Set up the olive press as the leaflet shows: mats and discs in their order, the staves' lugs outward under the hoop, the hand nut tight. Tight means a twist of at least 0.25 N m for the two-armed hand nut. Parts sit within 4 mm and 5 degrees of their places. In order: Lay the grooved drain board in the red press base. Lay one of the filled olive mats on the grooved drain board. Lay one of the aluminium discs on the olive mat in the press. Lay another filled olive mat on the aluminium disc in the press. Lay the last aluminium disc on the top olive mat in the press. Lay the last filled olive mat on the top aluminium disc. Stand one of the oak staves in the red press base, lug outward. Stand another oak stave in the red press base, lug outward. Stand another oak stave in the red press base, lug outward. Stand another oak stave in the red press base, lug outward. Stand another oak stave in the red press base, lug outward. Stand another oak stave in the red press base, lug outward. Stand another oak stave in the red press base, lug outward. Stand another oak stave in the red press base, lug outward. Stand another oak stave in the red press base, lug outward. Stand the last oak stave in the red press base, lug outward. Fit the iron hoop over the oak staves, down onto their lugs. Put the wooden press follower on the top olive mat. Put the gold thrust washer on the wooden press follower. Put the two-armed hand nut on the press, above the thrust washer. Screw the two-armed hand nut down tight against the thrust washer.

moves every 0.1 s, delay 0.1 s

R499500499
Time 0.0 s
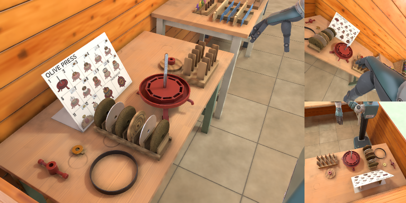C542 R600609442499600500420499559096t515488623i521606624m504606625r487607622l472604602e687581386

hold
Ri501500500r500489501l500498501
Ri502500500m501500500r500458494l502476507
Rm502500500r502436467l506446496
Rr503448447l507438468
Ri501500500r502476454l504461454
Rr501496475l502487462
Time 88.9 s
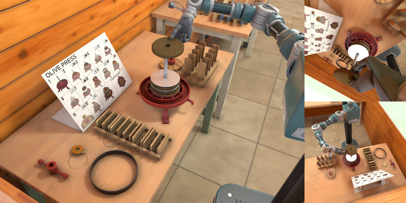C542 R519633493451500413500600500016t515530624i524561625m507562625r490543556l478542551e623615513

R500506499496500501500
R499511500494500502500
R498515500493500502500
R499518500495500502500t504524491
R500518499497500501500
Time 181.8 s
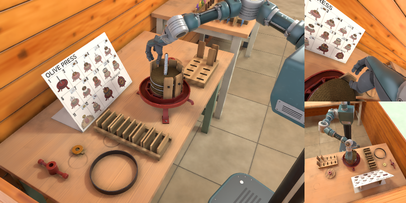C542 R502655498497600501431498573025t515527625i524567626m506567625r490540566l479539559e600595502

R526482520500512500500e518484509
R532490523500514499500
R535497524500516499500
R535502524500516500500
R535505523500516500500
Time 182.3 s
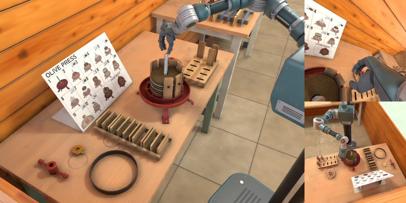C542 R520652511497600501453498588025t515527625i524567626m506567625r490540566l479539559e611590509

R535506522500516499500e520499511
R535507522500516499500e518498509
R534508522500516499500e519500509
R534509523500516499500e520503510
R534509523499516499500e520504510
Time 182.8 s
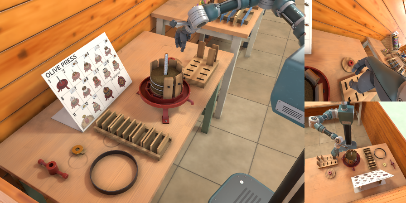C542 R538656523498600501481499598025t515527625i524567626m506567625r490540566l479539559e622590514

R534509523500516499500e520504509
R535509523500516499500e520504508
R534509523500516500500e520505508
R535509523500516500500e520504507
R535509522500516499500
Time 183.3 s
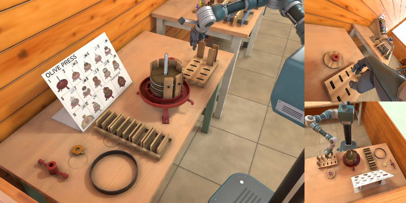C542 R555661535498600500507500600025t515527625i524567626m506567625r490540566l479539559e634592518

R535507522500516499500
R534507522500516499500
R534508523500516499500
R534509522500516499500e518506504
R531510520500515500500e516505503
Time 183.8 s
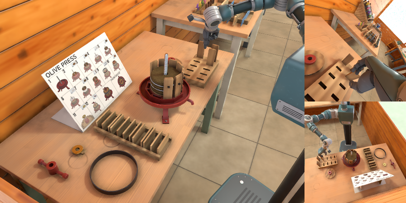C542 R573666547500600500535500594025t515527625i524567626m506567625r490540566l479539559e644595521

R527510517500513500500
R520509512500509499500
R513506507501506499500
R505503502
R501500500500501500500
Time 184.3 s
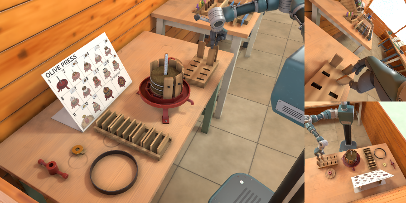C542 R582670553500600500549500587025t515527625i524567626m506567625r490540566l479539559e649597522

R500499499
hold
hold
R500501498
R499504498
R499510498
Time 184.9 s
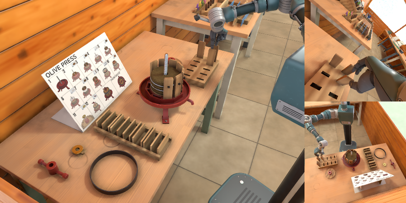C542 R582671553500600500549500587025t515527625i524567626m506567625r490540566l479539559e649598522

R499514498
R500517498
R500517499
R500513499
R500508498
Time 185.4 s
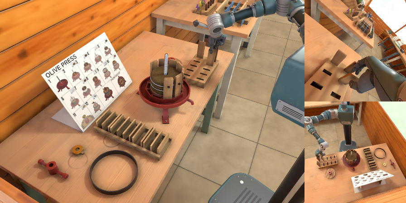C542 R582679553500600500549500587025t515527625i524567626m506567625r490540566l479539559e647602523

R500503498
Re500499500
hold
Rt500505500i500497500m500497500
Rt500507500i500494500m500495500
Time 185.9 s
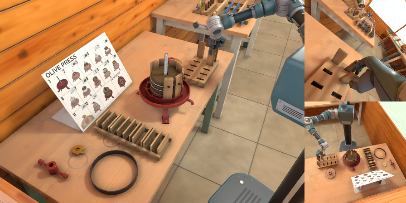C542 R582680553500600500549500587024t515527625i524567626m506567625r490540566l479539559e647602523

Rm500495500
Rt500506500i500494500m500495500
Rt500506500i500494500m500495500
Rt500506500i500494500m500495500
Rt500501500i500498500m500494500
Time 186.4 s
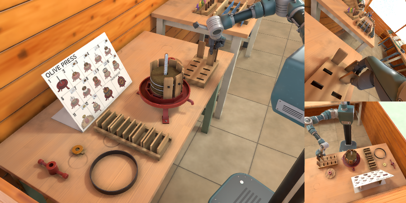C542 R582680553500600500549500587008t515535625i524559626m506559626r490540566l479539559e647602523

Rt501506498i499497499m500498499
Rt501512496i499495498m500497498r500500499l500501499
Rt502518493i499493497m500496496r500500497l500500497
Ri499492497m500494497l501500497
Rm500492496r500500497l501500497
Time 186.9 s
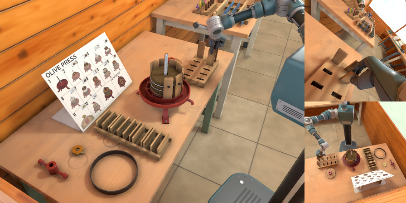C542 R582680553500600500549500587006t515537624i524558626m507559625r490540563l479539557e647602523

Rt501515495i498491497m499492497r500500497l501501497
hold
Rr500500497l500500498
R500498499t502516495r500501497l500500498
R500494499
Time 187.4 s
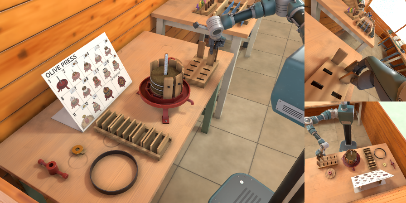C542 R582679553500600500549500587006t515537625i524558626m506558625r490540559l479540553e647602523

R499488498500499500500
R495480496500497500500r500501498l500501499
R490475493500495500500
R482476488500491500500e494488497
R474480484500487500500r499501499l500501499e488488496
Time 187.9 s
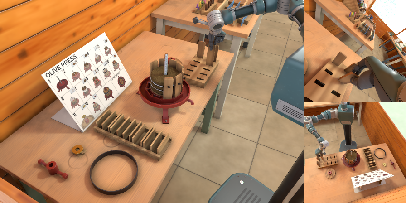C542 R577669550500600500540500592006t515537625i524558626m506558625r490541557l478541552e646598522

R468486482500484500500e485491496
R466489480500482500500e482494496
R465491479500482500500
R465491479500482501500
R465492479500482501500
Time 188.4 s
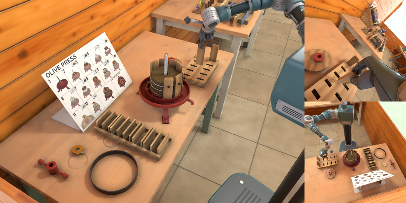C542 R559664540500600500509500600006t515537625i524558626m506558625r490542556l478542551e637594520

R465492479500481500500
R465492478500481500500e481496494
R466491478500482501500e481494493
R466490478500482501500
R466491479500482500500
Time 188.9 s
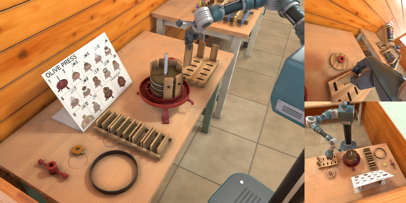C542 R540660530500600500476500597006t515537625i524558626m506558625r490542556l478542551e628592517

R466492479500482500500
R465492479500482501500
R465492479500482501500e481501492
R465493479500482501500e479502491
R464493479500481501500e479502490
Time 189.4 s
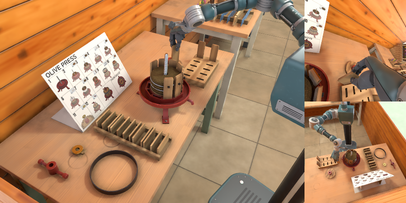C542 R523656521500600500449500586006t515537625i524558626m506558625r490542556l478542551e617593513

R464494479500481500500
R464494479500482500500
R465495478500482501500
R466496478500482501500
R467496477500482501500
